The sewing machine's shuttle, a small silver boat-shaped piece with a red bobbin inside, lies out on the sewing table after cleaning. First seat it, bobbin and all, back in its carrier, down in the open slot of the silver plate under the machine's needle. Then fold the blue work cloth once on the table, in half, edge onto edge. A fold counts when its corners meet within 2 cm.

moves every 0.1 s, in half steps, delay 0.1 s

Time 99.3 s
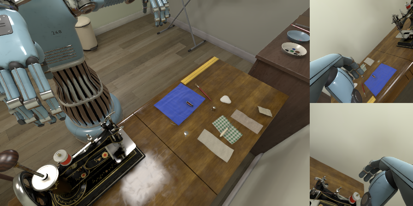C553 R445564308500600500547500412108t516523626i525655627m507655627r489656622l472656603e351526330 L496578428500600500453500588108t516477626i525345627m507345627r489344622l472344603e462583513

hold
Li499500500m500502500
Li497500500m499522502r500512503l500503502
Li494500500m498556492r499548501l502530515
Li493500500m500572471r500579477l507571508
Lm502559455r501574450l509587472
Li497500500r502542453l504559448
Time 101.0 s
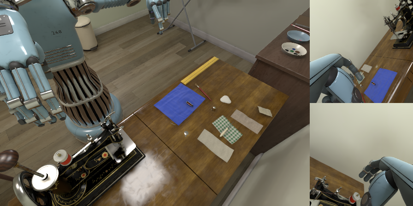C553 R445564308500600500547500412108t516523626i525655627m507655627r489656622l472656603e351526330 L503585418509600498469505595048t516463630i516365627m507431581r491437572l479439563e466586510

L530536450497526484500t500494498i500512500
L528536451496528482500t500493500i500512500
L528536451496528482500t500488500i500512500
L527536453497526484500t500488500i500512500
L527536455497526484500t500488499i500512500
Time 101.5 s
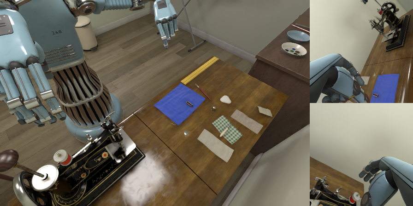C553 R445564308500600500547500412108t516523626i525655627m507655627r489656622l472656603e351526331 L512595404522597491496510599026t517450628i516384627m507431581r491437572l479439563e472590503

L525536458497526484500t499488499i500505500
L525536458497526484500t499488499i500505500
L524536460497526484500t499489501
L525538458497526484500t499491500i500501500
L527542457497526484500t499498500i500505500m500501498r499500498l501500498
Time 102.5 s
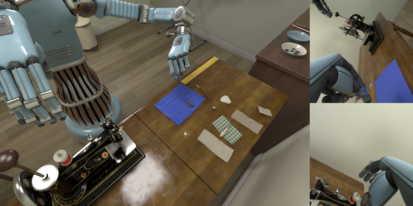C553 R445564308500600500547500412108t516523626i525655627m507655627r489656622l472656603e351526331 L528619378539587471548508588000t518428628i516394627m507432582r491437571l479439562e486599480

L524554460499526484500i500501500m500499500r500500501l501500501
L523554464498526482500t498502500i499500500
L522552469497526484500t499500499i500499500
L517542474497520488500t499500499
L510532481500514490500
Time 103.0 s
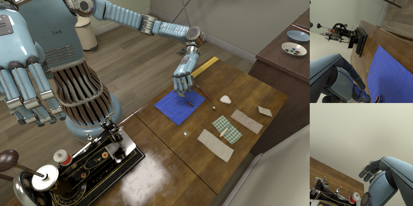C553 R445564308500600500547500412108t516523626i525655627m507655627r489656622l472656603e351526331 L534634367541581458569503573000t517428627i516394628m507432581r491437572l480439563e490605461

L504516491501508494500i500501500
L502504498
L500500500500500498500
hold
hold
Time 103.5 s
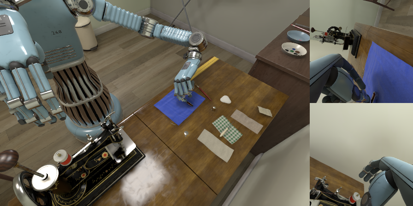C553 R445564308500600500547500412108t516523626i525655627m507655627r489656622l472656603e351526331 L536637365543579455573500569000t517428626i517394628m507432581r491437572l480439563e491606456

L503504497492500492500
L510512492482500483500
L510518492480500482500
L508522492482500483500
L505522495489500488500e489518505
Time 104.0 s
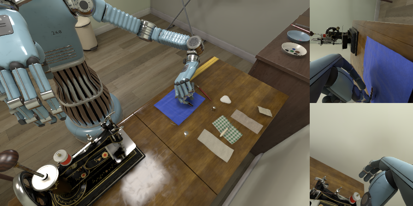C553 R445564308500600500547500412108t516523626i525655627m507655627r489656622l472656603e351526331 L538640363550568447573500569000t517428626i517394628m507432581r491437572l480439563e488611456

L500522498
L498514500
hold
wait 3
L500500500
L500502500
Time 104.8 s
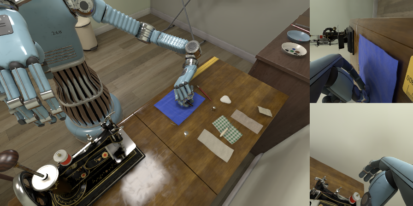C553 R445564308500600500547500412108t516523626i525655627m507655627r489656622l472656603e351526330 L538644362553564445573499569000t517428626i517394628m507432581r491437572l480439563e487614457

L500506500
L500506500
L500506500
L498506500
L498508500
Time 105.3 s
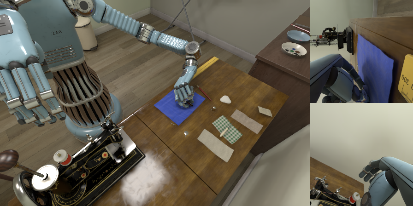C553 R445564308500600500547500412108t516523626i525655627m507655627r489656622l472656603e351526331 L538645362553564444573500569000t517428626i517394627m507432581r491437572l480439563e486614456

L500500500
hold
hold
Li499501500
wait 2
Lt500493500i501505500
hold
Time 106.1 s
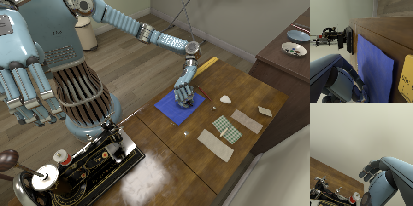C553 R445564308500600500547500412108t516523626i525655627m507655627r489656622l472656603e351526330 L538645362553564445573499569000t517428626i516394627m507432581r491437572l480439563e486614456

hold
Lt499499499i500505500
Lt499499499
Lt499493498i500503499
Lt500486496i502511497m501501497r500500497l500500497
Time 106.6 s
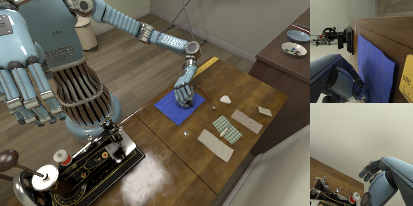C553 R445564308500600500547500412108t516523626i525655627m507655627r489656622l472656603e351526331 L538645362553564445573499569000t517425627i517397628m506431581r491437572l480439563e486614456

Lt500480493i503519494m501501496r500501496l501500496
Lt501478491i504522493m501502496
Lt500482492i502517495m500502496r500500496l501500496
Lt500487495i501512497m500502496r500500496
Lt499490496i500508498m500501496r499500496l501500497
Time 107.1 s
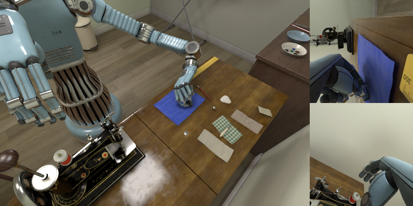C553 R445564308500600500547500412108t516523626i525655627m507655627r489656622l472656603e351526330 L538645362553564445573499569000t517421626i517400627m507427580r491438566l479439558e487614456

Lt499492498i501506499r499500496l501500497
Lm500501496r499500496l500500497
Lr500500496l500500497
L498498500t499493498i500505499m500501496r500499497l500499497
L496480501
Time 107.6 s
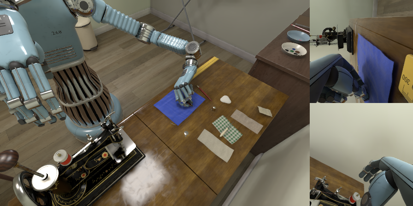C553 R445564308500600500547500412108t516523626i525655627m507655627r489656622l472656603e351526330 L538645362553564445573499569000t517421626i517398627m506426579r491439561l479439553e486614456

L494456499498498500500t499495498i500504499r499498499
L478440493t499496499i500503500m500501496r499498500l501500500
L460440484m500502497r499498502l501500502
L438452477r500499503l501501503
L418464471r500500503
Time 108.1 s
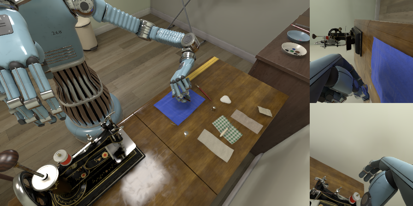C553 R445564308500600500547500412108t516523626i525655627m507655627r489656622l472656603e351526331 L532632360554564445572500570000t517421626i517397628m506426578r490437560l479438553e487612461

L407472469m501503498r500500502l501501502
L407474467e496498519
L407474467498502502500r500500501
L405474468
L407474467i501504499
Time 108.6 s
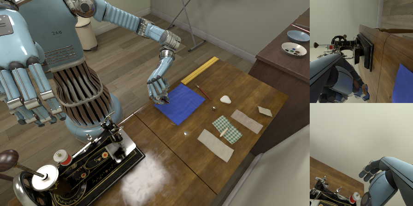C553 R445564308500600500547500412108t516523626i525655627m507655627r489656622l472656603e351526331 L504624350553564445572500570000t518421627i517397628m507426578r491437563l479439556e485611467

L408476465500502500500t499495498i501505498m500502497r499499499l501500499
L407476461r499499498
L409476459m500501496l501499498
L411478456498502500500t499494498i501507499r500499497l500499498
L414482451t499493497i501509498l500499497e498522433
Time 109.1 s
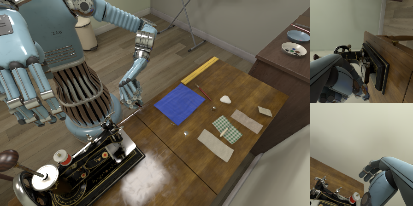C553 R445564308500600500547500412108t516523626i525655627m507655627r489656622l472656603e351526331 L479618339553564445572500569000t518420626i517397627m506426578r490436561l479438554e488611458

L419488440t499492497m500501496r500499497e492528418
L427492430e490526406
L439496425t499493498r499499498l501500499e485522405
L454500422e480516408
L475502432
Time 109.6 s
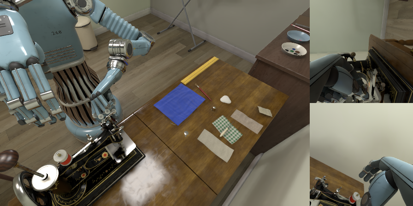C553 R445564308500600500547500412108t516523626i525655627m507655627r489656622l472656603e351526330 L462616323553564445572500569000t517420626i517398627m506426576r490435558l478438552e486617438

L493504450t499493498i500507499m501501496l500500499
L502502473t499494498i500506499
hold
Lt499496499i501505499m500501496
Lt499497499i501503499m500502498r500500502l501501501
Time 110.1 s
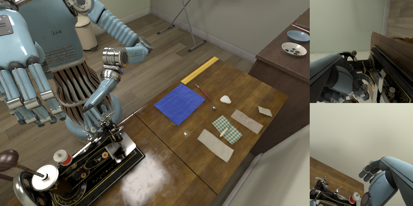C553 R445564308500600500547500412108t516523626i525655627m507655627r489656622l472656603e351526331 L460616313553564444573500569000t517420626i517397628m507425575r490435558l478437551e483617427

L502502500m500503499r500501504l502501503
L505508497495500495500m500503500r500501504l502501504
L512514491487500488500i500504499m501503500r500501504
L516518488484500485500
L514518489484500485500
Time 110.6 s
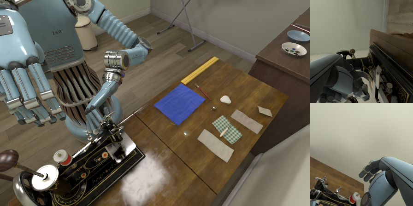C553 R445564308500600500547500412108t516523626i525655627m507655627r489656622l472656603e351526330 L462618312556558441573500569000t518421627i517397628m507426576r490437563l479439555e482619428

L510516492490500490500
L507514494495500495500
L503514497
L502512498
L502506498
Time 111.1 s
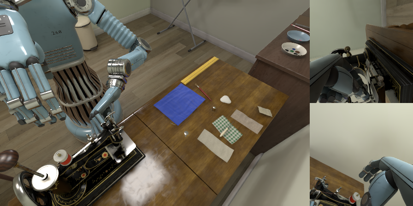C553 R445564308500600500547500412108t516523626i525655627m507655627r489656622l472656603e351526331 L465623310559550437573500569000t518421627i517397628m507426576r490437563l479439555e481622431

hold
hold
hold
hold
hold
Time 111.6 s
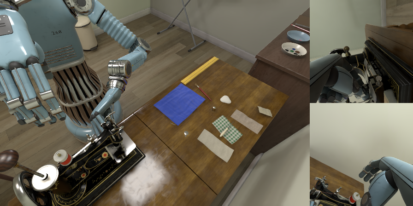C553 R445564308500600500547500412108t516523626i525655627m507655627r489656622l472656603e351526330 L465623309559550437573500569000t518421627i517397628m507426576r490437563l479439555e480622431

hold
hold
Lt499498499i500502499l501500500
Lt500499500i500501500m500501500l501500500
Lt500502500i500498500l500500499
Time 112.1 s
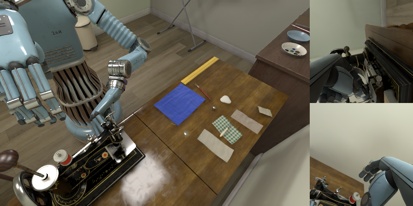C553 R445564308500600500547500412108t516523626i525655627m507655627r489656622l472656603e351526330 L465623309559550437573500569000t518421627i517397627m507427576r490437563l479439555e480622431

Lt500504500i500496500l500500499
Lt499507500i500494500m500501500r500500501l500500501
Lt498507500i499496500m500502501r500501504l501501503
Lt498503499i499500500r500502505l501500505
Lt498502500r500501504l502500505
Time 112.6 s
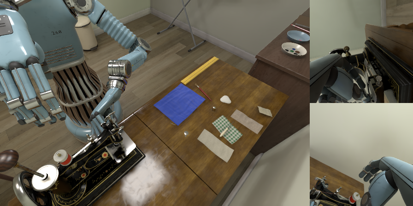C553 R445564308500600500547500412108t516523626i525655627m507655627r489656622l472656603e351526330 L465623309559550437573500569002t518428627i517391628m507428577r491438566l478440557e480622431

Lt499501500m500501501r500500503
Lr500499502
Lm500501501r500499502l501500502
Lm500501501r500499502
Lm500501502
hold
L495496505m500501502
L487488515
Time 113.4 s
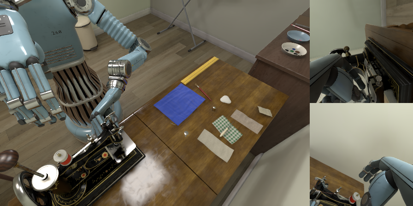C553 R445564308500600500547500412108t516523626i525655627m507655627r489656622l472656603e351526330 L465623309559550437573500569001t516430627i516392628m507431580r491437571l480440563e480622431

L484482522
L485480524503500503500
L489480525508496508500
L491478526514492515500
L494474530519490520500
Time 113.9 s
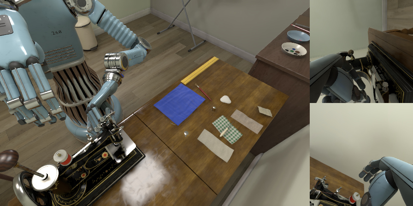C553 R445564308500600500547500412108t516523626i525655627m507655627r489656622l472656603e351526331 L462619315559554439572501570001t516430627i516393628m507431581r491437572l480440563e481622433

L497472531522488524500e507488484
L499472533522486524500
L499474533522488524500
L500476529519490520500
L498484521514492515500
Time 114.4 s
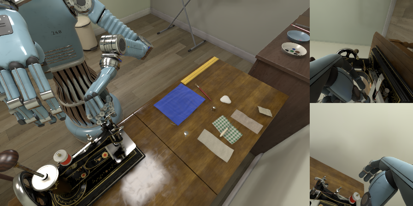C553 R445564308500600500547500412108t516523626i525655627m507655627r489656622l472656603e351526331 L461613324550575458563501577001t516430627i516393628m507431581r491437572l480440563e483618429

L499488513508494510500
hold
L500498502
hold
hold
hold
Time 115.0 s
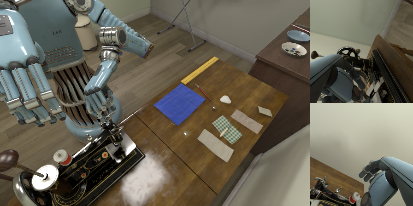C553 R445564308500600500547500412108t516523626i525655627m507655627r489656622l472656603e351526331 L460611328546582465560501580001t516430627i516393628m507431581r491437572l480440563e485615428

Ri498500500m499486502r500494502l500499501
Ri495500500m498449495r499469502l501482512
Ri493500500m499427474r500424483l506440514
Ri493500500m501436458r501419455l509413485
Ri496500500m502466466r502448452l506429450
Rr501482467l503467452
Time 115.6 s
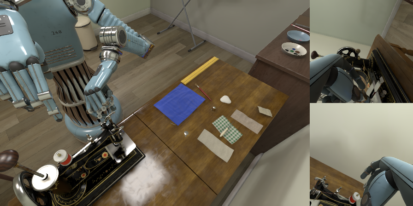C553 R445564308500600500547500412079t516523626i518655627m505582603r488582606l477593616e351526331 L460611328546582465560501580001t516430627i516393628m507431581r491437572l480440563e485615428

Rm501496492r501496489l500495472
Rm500498494r501498496l501500491
Rr501499498l501501495
R504500509500498500500t500507500i500490500l501500497 L508502507500496502500t500501502i500497500
R513506532500494500500t500509502i500488500 L525506521501490506500t500504500
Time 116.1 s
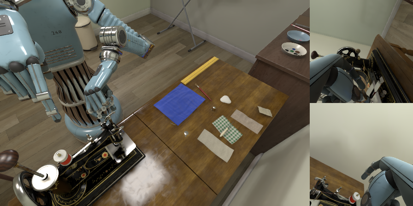C553 R445564308500600500547500412073t516523626i516655627m507569582r491563573l479561564e351526331 L460611328546582465560501580001t516430627i516393628m507431581r491437572l480440563e485615428

R525512556500490500500t500511500i500488500 L545510537500482508500t500500499
R534516570500486500500t500511500i500488500 L559512546498476511500t500499499
R539520577500484500500t500511500i500488500 L566516551499474513500t499504500e494518567
R541524575500484500500i500488500 L569518552501474514500t500500499e490518566
R543528573500484500500t500505499i500488500 L567518553501472514500t500496498e487516562
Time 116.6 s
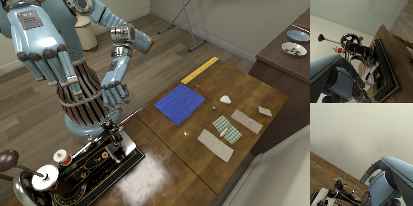C553 R452568323500600500556500417048t516538629i516635627m507569582r491563572l479561563e357526332 L473614338544586473545506589008t516435629i516390628m507430582r491437572l480440563e485618442

R544532570500484500500t500505498i500488500 L567516553501470512500t500496499e484512559
R546540568502484500500t500506500i500488500 L565516551501470512500t499498499e483512553
R546544562502482500500t500511500i500488500 L564518547499470515500
R547550557500482500500t500512500i500495500 L561518546499470515500
R548554551500482500500t500512499i500495500 L559516546501470512500
